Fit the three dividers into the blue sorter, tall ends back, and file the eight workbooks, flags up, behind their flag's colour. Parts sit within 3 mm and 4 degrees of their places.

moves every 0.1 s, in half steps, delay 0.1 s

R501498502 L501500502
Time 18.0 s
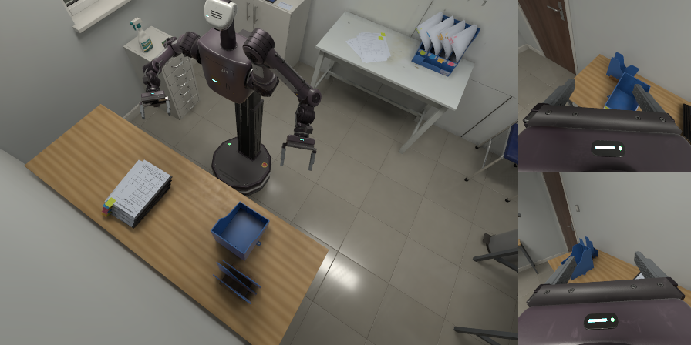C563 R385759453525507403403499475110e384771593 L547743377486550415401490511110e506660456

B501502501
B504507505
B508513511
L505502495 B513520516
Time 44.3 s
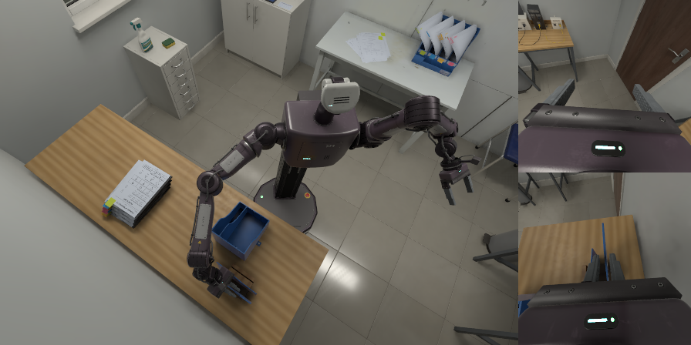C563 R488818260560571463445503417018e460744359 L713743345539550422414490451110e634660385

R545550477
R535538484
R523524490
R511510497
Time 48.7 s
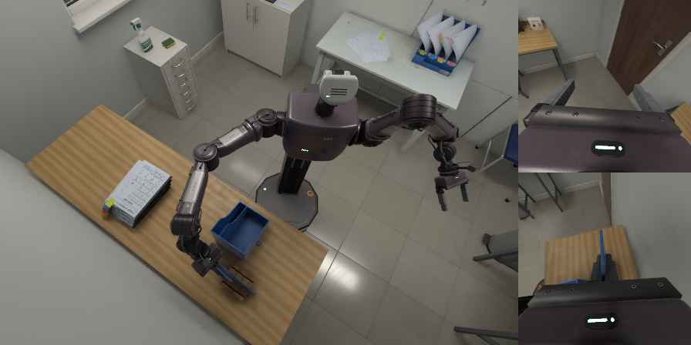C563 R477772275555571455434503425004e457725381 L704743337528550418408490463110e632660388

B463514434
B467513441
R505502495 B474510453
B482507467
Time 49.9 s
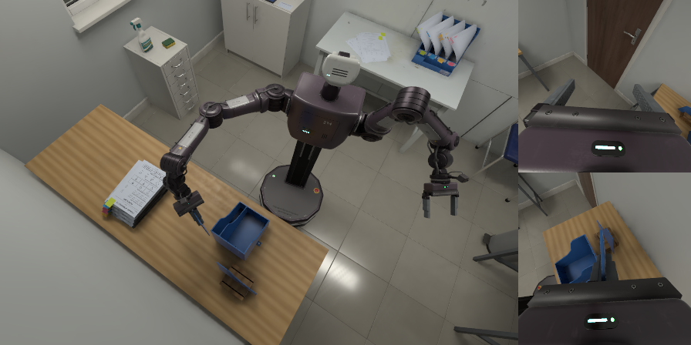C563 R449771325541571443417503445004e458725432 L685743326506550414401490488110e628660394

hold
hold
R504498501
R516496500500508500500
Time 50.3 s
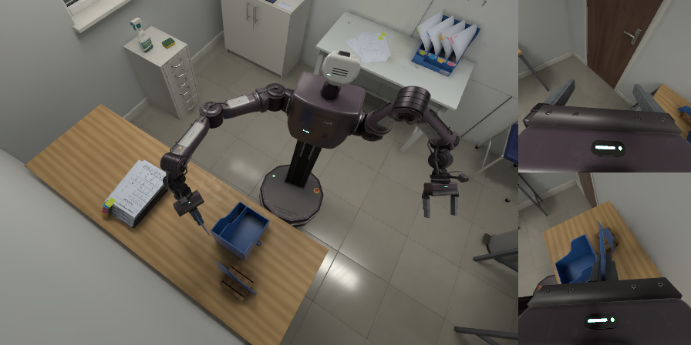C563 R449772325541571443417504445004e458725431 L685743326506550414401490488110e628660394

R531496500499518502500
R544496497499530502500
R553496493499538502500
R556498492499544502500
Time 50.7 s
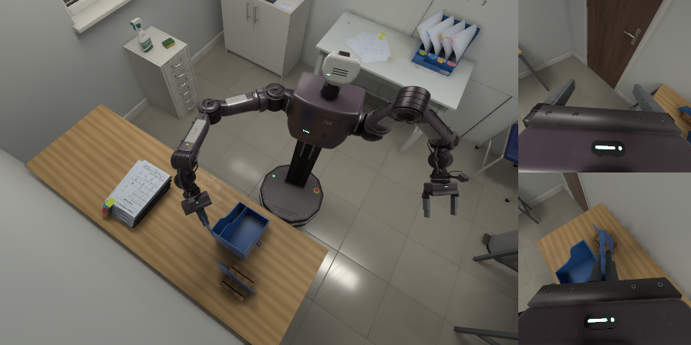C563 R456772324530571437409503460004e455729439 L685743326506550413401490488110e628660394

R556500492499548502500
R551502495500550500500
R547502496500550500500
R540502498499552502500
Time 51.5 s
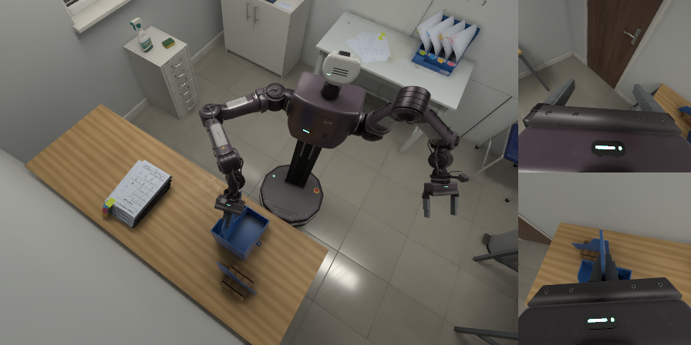C563 R475773321478571433405501532004e456733436 L685743326506550414401490488110e627660394

R514502504500534500500
R509500504500524500500e519486459
R505500505500516500500e513482472
R501498504502508501500
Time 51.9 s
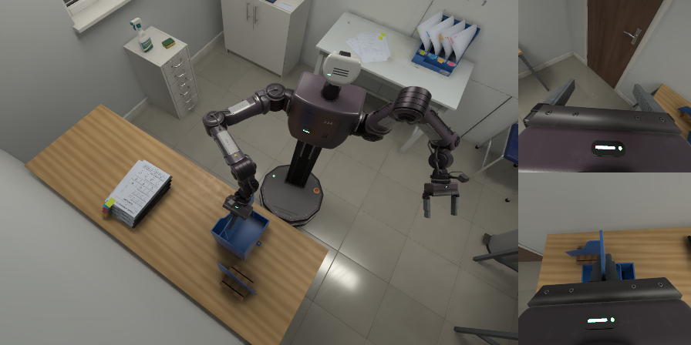C563 R478774321463571440415500553004e461732425 L686743326506550414401490488110e628660394

Re505490489
hold
hold
R501498504
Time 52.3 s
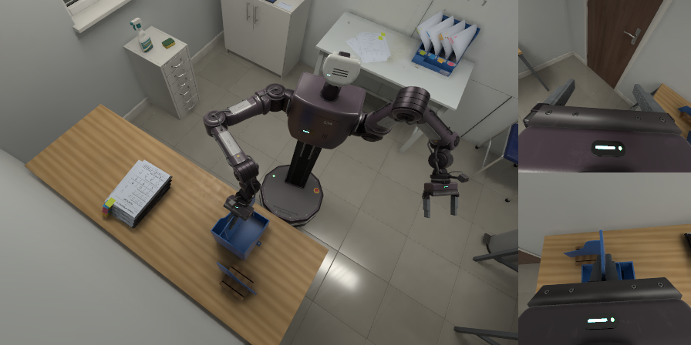C563 R478774321461571441416500555004e462730423 L685744326506550414401490488110e627661394

hold
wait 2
R499498502
R498498501
hold
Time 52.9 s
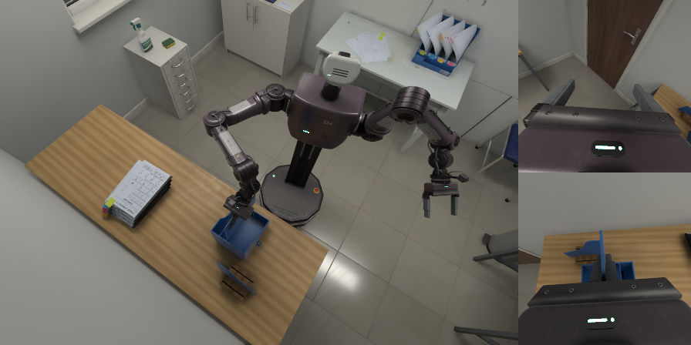C563 R478774322461571441416500555004e462730423 L685743326506550414401490488110e627661394

hold
hold
R499506504498502499500
R499514504
R499522504
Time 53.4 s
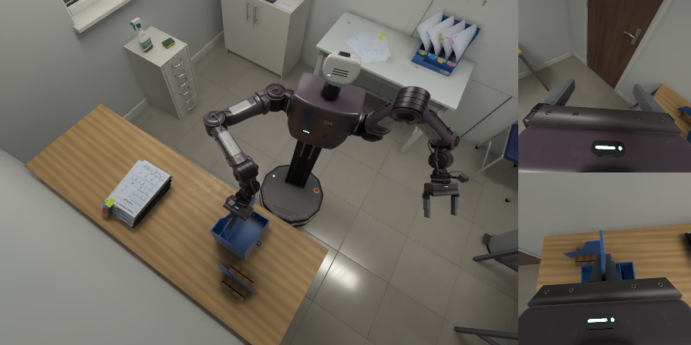C563 R477776322461571441417500556004e462730423 L686743326506550414401490488110e627661394

R501526504501500498500
R501532502
R499540502
R499556502
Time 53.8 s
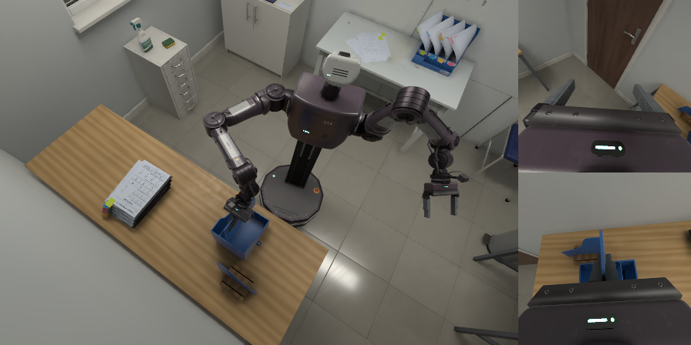C563 R477782321461571441417501556004e462733424 L685743326506550414401490488110e627661394

R500570500498500501500
R500574500
R499572502e501520502
R499558502
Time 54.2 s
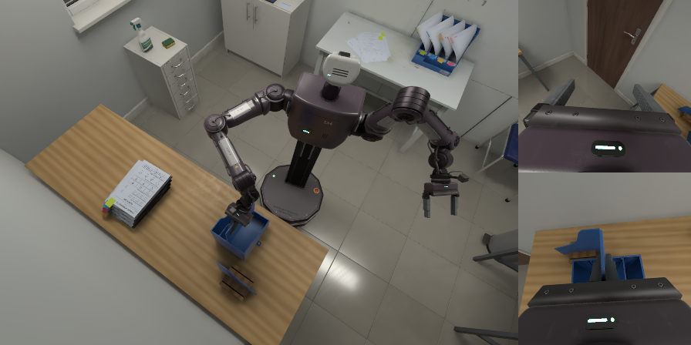C563 R477798321460570441417501556004e462739425 L685743326506550414401490488110e627661394

R499542502
R501532502
R499526502
R499520502
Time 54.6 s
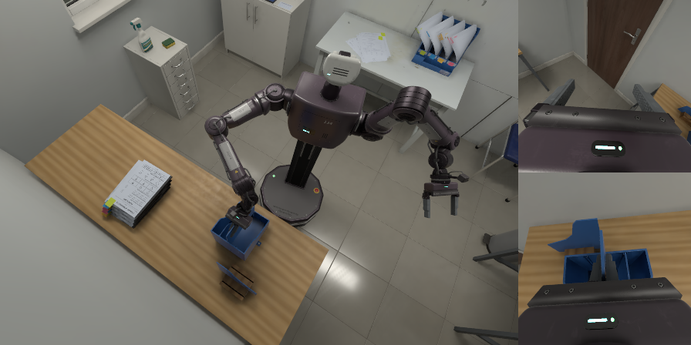C563 R477807321460570441417501556004e462742425 L685744326506550414401490488110e628660394

R499516502
R501508502
R501502502
hold
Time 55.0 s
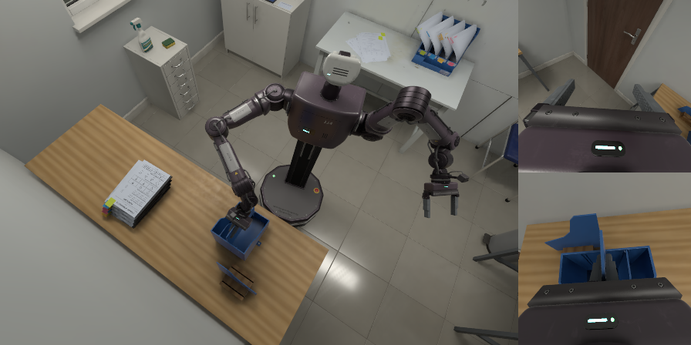C563 R477811321461570441417501556004e462743425 L685743326506550414401490488110e628660394

hold
hold
R499522502
R499546502
R501564502
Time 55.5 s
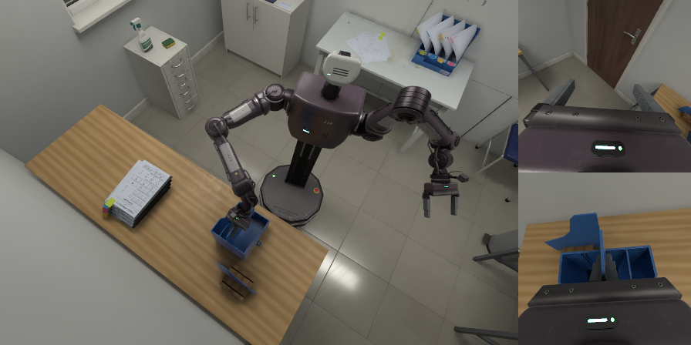C563 R477813321461570441417501556004e462743425 L685743326506550414401490488110e628660394

R501566502502500499500
R501554502
R501538504
R501526504
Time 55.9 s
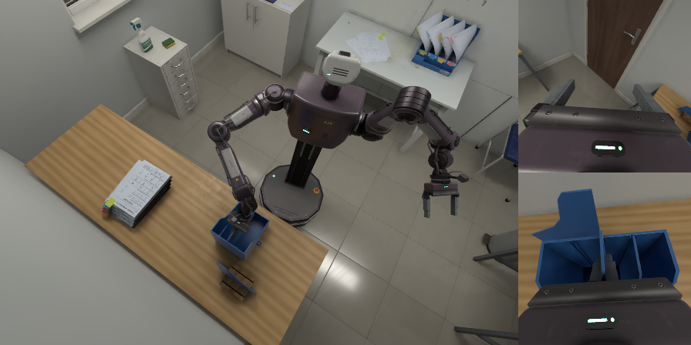C563 R477826321461571441417500556004e464748424 L685743326506550414401490488110e628660394

R501518504
hold
R501500502
hold
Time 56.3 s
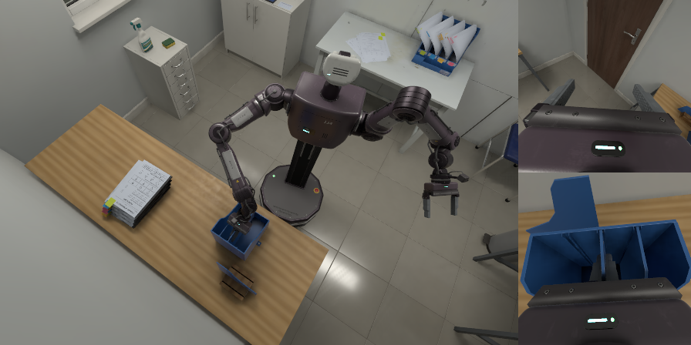C563 R477831321461570441417500556004e465750423 L685743326506550414401490488110e628660394

hold
R501500502501500498514
hold
hold
R499500502
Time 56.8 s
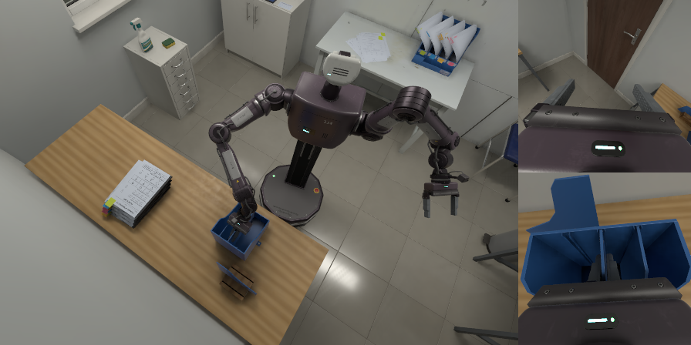C563 R477831321461571441417501556015e465750423 L685743326506550414401490488110e628660394

R499496504
R508482517
R519462532
R531440549
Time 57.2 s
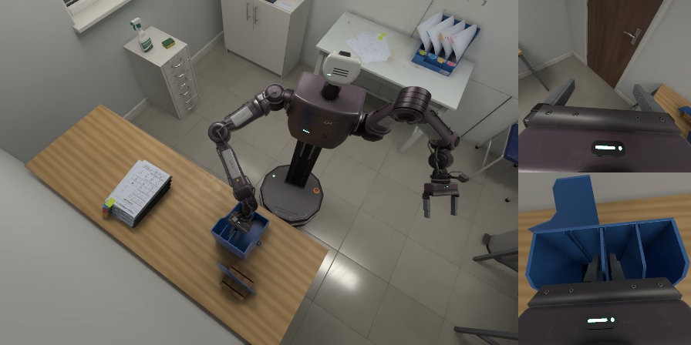C563 R478828323461571441417501556018e464749424 L685744326506550414401490488110e628660394

R533424562
R508410564501498502500e474466535
R472402559503496503500e469456548
R440402547501490502500
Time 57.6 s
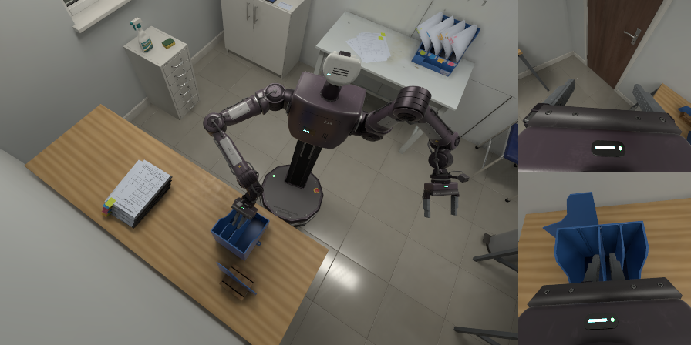C563 R482811335461571441416500554018e459744432 L686744326505550414401490488110e628660394

R422406538497484503500
R412408535491476504500
R414412536484472504500
R426420537482470506500
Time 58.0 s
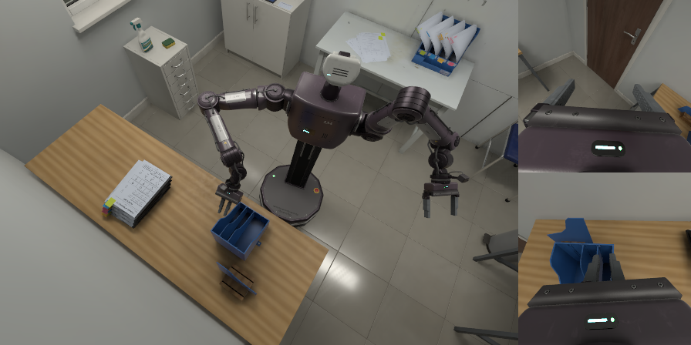C563 R465791344469567433409500542018e452735454 L685743326505550414401490488110e627660394

R443434535482472506500
R462450527484478504500
R477468519489484503500
R491484510
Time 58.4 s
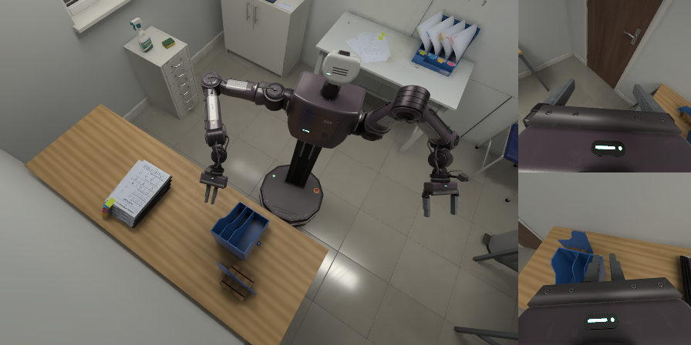C563 R454778351480557420403500524018e454731479 L685743326506550413401490488110e627660394

R499494504498498499500
hold
R501500502
hold
hold
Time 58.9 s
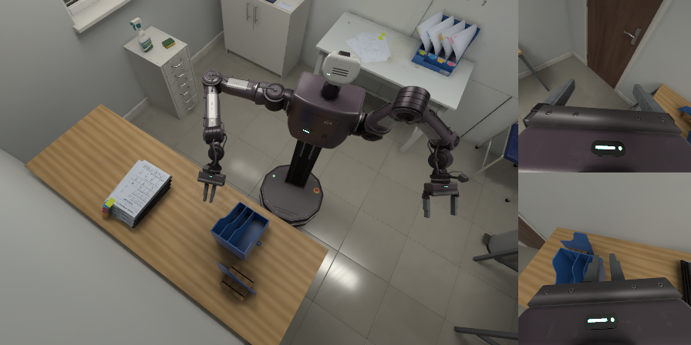C563 R453777351482556419402500522018e455730482 L685743326506550414401490488110e627660394

hold
R504500501
hold
hold
hold
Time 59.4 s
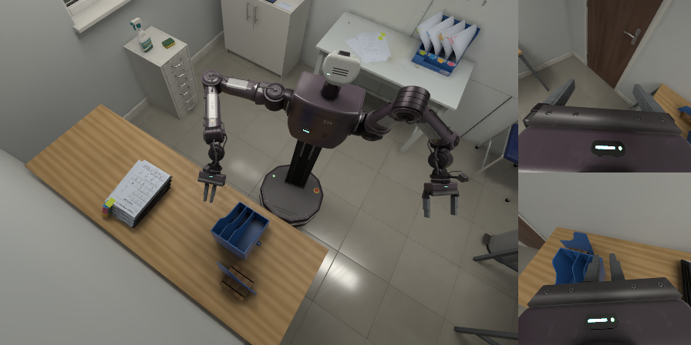C563 R453777351482556419403501522018e455730482 L685743326506550414401490488110e627660394

R501498502 B502500496
B508500486
B516500470
B524499455
B530499444
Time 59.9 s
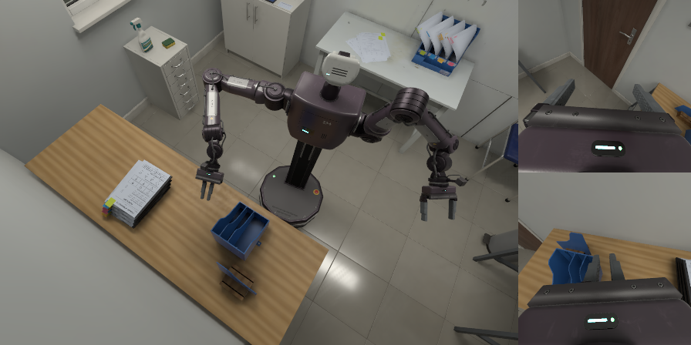C563 R448776355478556420404500527018e454730485 L679743320502550413401490492110e623660389

B534499436
B537499432
B537498431
B535498434
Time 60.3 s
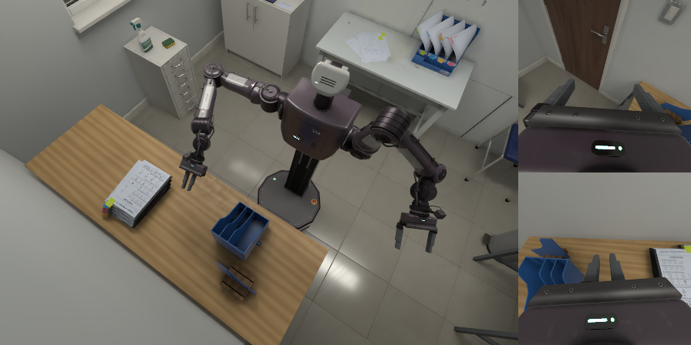C563 R424777368464556426410500544018e456730496 L644744290485550415401490511110e603660370

B530498442
B525499453
B518500466
B510500481
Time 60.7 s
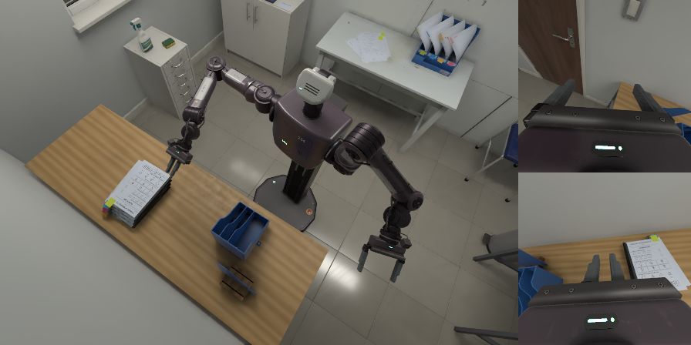C563 R404777387451556433420501560018e459730507 L606743270470550419405490529110e581660356

hold
hold
hold
hold
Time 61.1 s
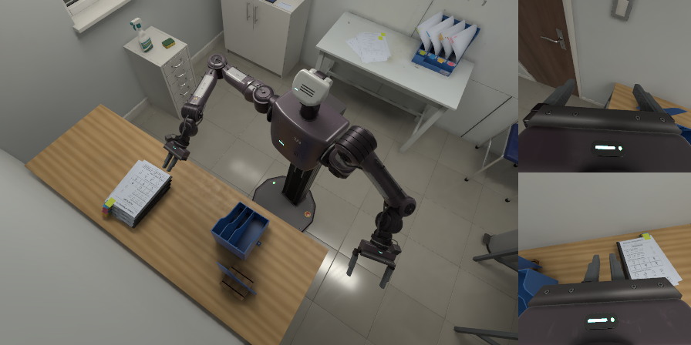C563 R402777391449556435422501562018e460730509 L600743267468550420406490532110e577660354

hold
hold
hold
hold
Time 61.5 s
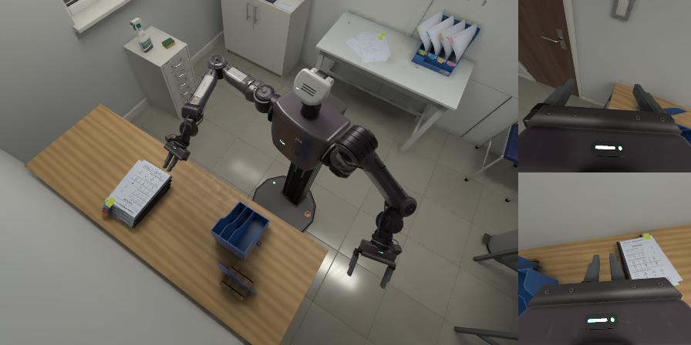C563 R401777390449556435422501562018e460730508 L600743267468550420406490532110e577660353

hold
R504500501 L504502501
R502506499e497508495 L502508501e496510499
R501516498e497518497 L502516501e496520501
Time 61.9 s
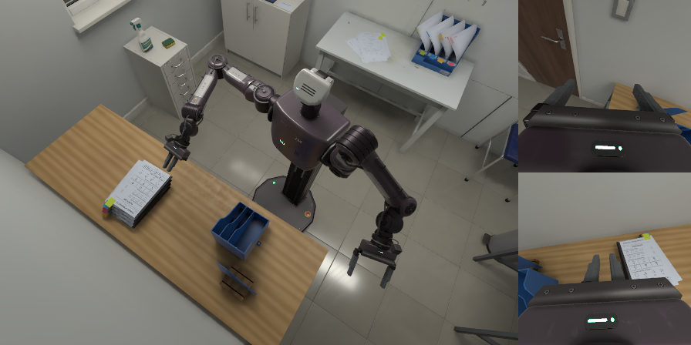C563 R402777390449556435422500562018e460730508 L600743267468550420406490532110e577660353

R500524500e499528498 L502526501e496528501
R501534502e499536498 L502534501e498536499
R503540503e499542498 L504542501e499542498
R504546501e499544498 L504548501e500544494
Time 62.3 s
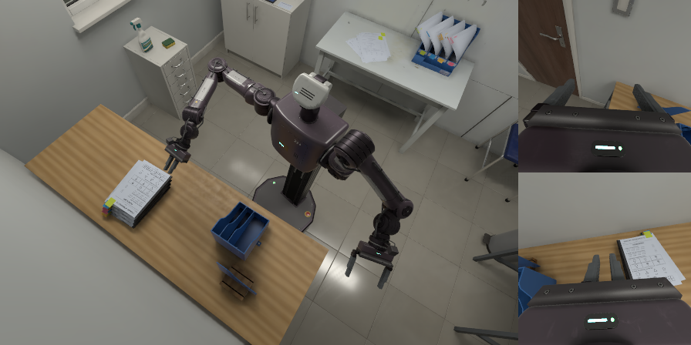C563 R401783390449556435422500562018e460736508 L600749267468550420406490532110e577666353

R504548501e497544497 L502550501e500544492
R502546501e497542497 L502548501e500542494
R502538501e497540497 L504540501e498540499
R502536501e499540498 L503538503e498540501
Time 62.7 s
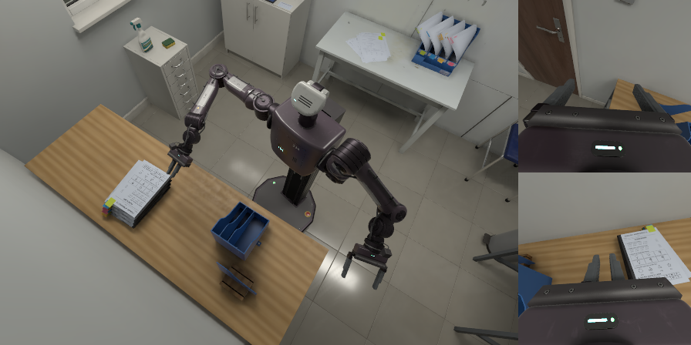C563 R402794390449556435422500562018e460745508 L600760267468550420406490532110e578676352

R501538502e499542498 L503538503e496542501
R501540502e499542498 L502540501e496542499
R502538501e499542498 L502538501e496542499
R502540501e497540497 L502540501e498540499
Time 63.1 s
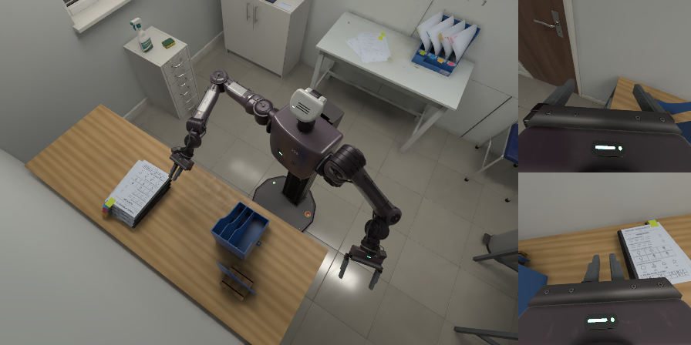C563 R401802390449556435422500562018e460754508 L600768267468550420406490532110e578685352

R502538501e499540498 L502540501e498540499
R502534501e499540498 L504538501e498540501
R504538501e499542498 L504538501e498542499
R504540501e499542498 L502540501e496542499
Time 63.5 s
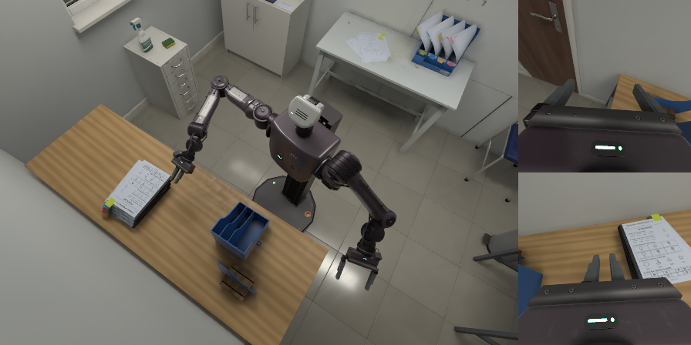C563 R401812390449556435422500562018e460763508 L600778267468550420406490532110e578693352

R504540501e499542498 L502540501e496542501
R502540501e499542498 L502542501e498542499
R502538501e499542498 L504540501e498542499
R502540501e499542498 L504542501e499542498
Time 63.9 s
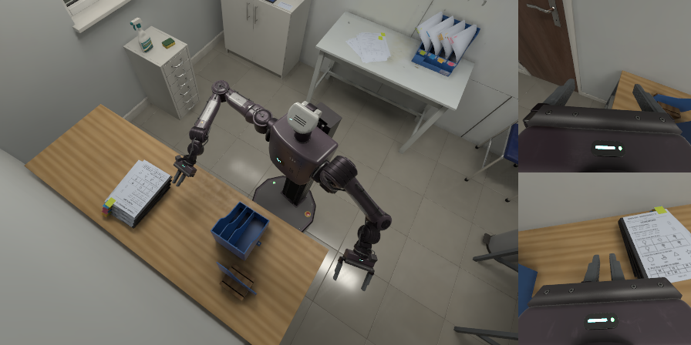C563 R402821390449556435422500562018e460772508 L600787267468550420406490532110e578703352

R502536501e499542498 L501538502e496542501
R502538501e499542498 L501540502e496542501
R501542502e499542498 L502542501e498542499
R502538501e499542498 L502540501e498542499
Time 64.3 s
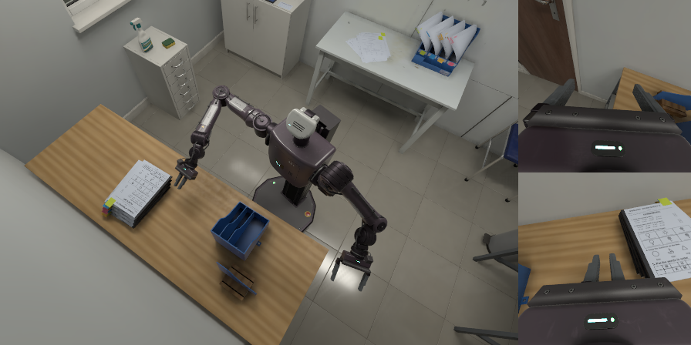C563 R402830390449556435422500562018e459782508 L600796267468550420406490532110e578712352

R502534501e499540498 L504534501e495540503
R502528501e499540498 L504528501e494540507
R502518501e499530498 L502520501e494530507
R502508501e499514498 L502510501e495514503
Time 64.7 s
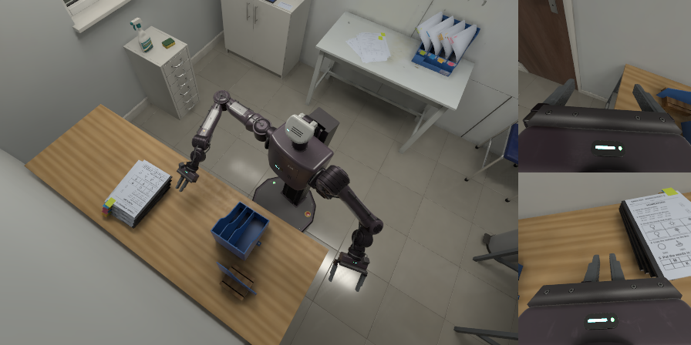C563 R402838390449556435422500562018e460791508 L600804267468550420406490532110e577721353

hold
hold
hold
hold
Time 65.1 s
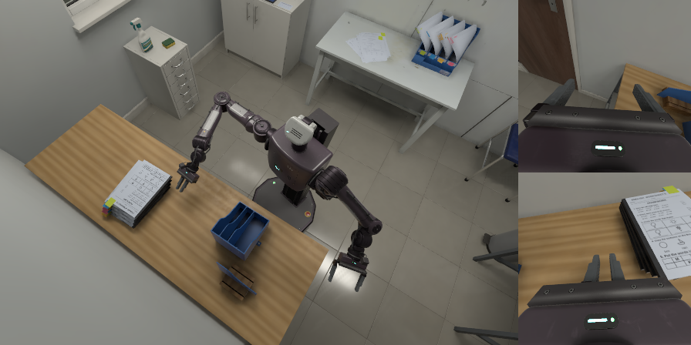C563 R402839390449556435422501562018e460792508 L600805267468550420406490532110e577722354

hold
R496484491502502499500 L517484496495500495460e487506493
R491468479507504498500 L537462491488500489460e483510487
R488448468511506499500 L557440486482502481460e495502495
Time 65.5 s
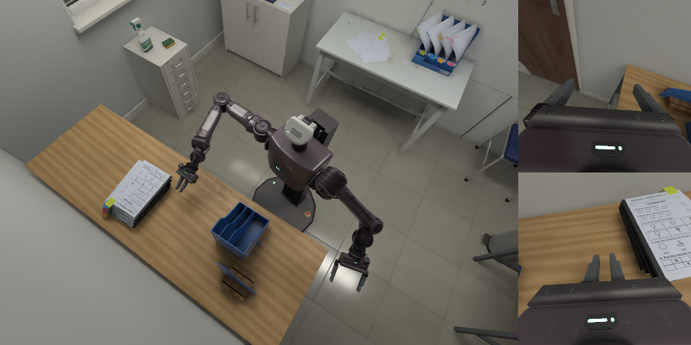C563 R401837389448557436422500563018e459792507 L602802267469549418405494532110e576723353

R487430463513508497500 L573422482477502476500e513494507
R492406473511508497500 L588410488475500471500e519490515
R499394489509506498500 L596404498474498466460e518490517
R509394513502502501500 L597402509477496463460e515490521
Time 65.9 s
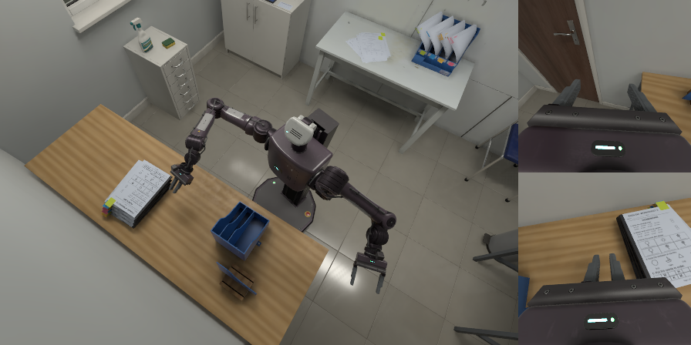C563 R398820382447563444426496567018e450790495 L619785263477540411407519532082e578722354

R515402531495496503500 L596404519479496461460e513490522
R515418537491492504500 L594404529481494460460e513492522
R512434532489492503500 L594408537486492459460e509492523
R507454522489494501500 L592410544488490458463
